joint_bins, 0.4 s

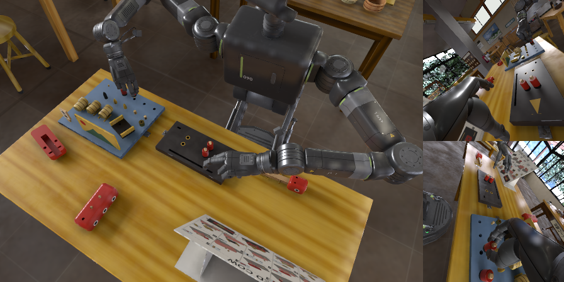R joints 82 120 -78 120 128 -63 -63, 266 -444 60, 0 0 -100, 60 80 0, 14, tips 15 32 124, 24 60 126, 6 60 124, -10 41 57, -22 41 52. L joints 88 52 -82 121 87 -30 -4, 441 19 81, 14 -41 -90, -30 85 -43, 96, tips 15 12 123, 23 -106 124, 6 -106 125, -10 -40 66, -21 -39 60. Torso joints 185. Base. Camera 851 164 900, -50 -23 -83, -43 90 1

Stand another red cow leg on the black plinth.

122 93 151 152 117 132 158 0 129 129 128 128 128 128 128 128 128 128 130 127 128 128 128 128 128 128 128 128 128 128 255 128 128 128 128 128 128 128 128 128 128 128 128 128 128 128 128 128 128 128
